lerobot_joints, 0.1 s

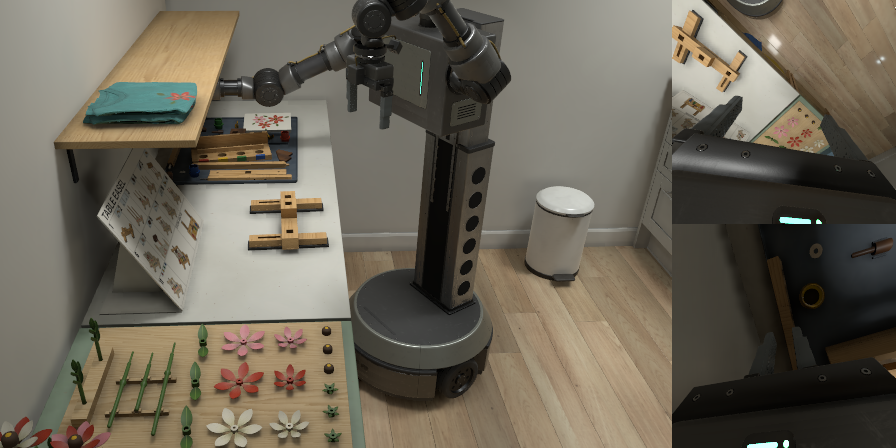R joints 53 30 2 44 21 -94 -104, 614 -656 851, -1 -27 -96, -85 50 -14, 24. L joints 144 -11 127 85 73 54 -154, 524 355 1221, 0 0 -100, 0 100 0, 110. Torso joints 711. Base. Camera 1324 1436 1734, -48 -72 -51, -84 55 1
{"right_j1.pos": 52.5, "right_j2.pos": 29.9, "right_j3.pos": 2.0, "right_j4.pos": 43.5, "right_j5.pos": 20.7, "right_j6.pos": -94.1, "right_j7.pos": -103.8, "right_grip.pos": 22, "left_j1.pos": 143.9, "left_j2.pos": -11.0, "left_j3.pos": 127.0, "left_j4.pos": 85.4, "left_j5.pos": 73.4, "left_j6.pos": 54.0, "left_j7.pos": -154.5, "left_grip.pos": 100, "t1.pos": 710.7, "forward.pos": 0.0, "left.pos": 0.0, "turn_left.pos": 0.0}

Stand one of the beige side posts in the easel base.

{"right_j1.pos": 52.0, "right_j2.pos": 29.0, "right_j3.pos": 2.1, "right_j4.pos": 41.3, "right_j5.pos": 20.3, "right_j6.pos": -91.1, "right_j7.pos": -102.8, "right_grip.pos": 22, "left_j1.pos": 143.9, "left_j2.pos": -11.0, "left_j3.pos": 127.0, "left_j4.pos": 85.4, "left_j5.pos": 73.4, "left_j6.pos": 54.0, "left_j7.pos": -154.5, "left_grip.pos": 100, "t1.pos": 710.7, "forward.pos": 0.1, "left.pos": 0.0, "turn_left.pos": 0.0}
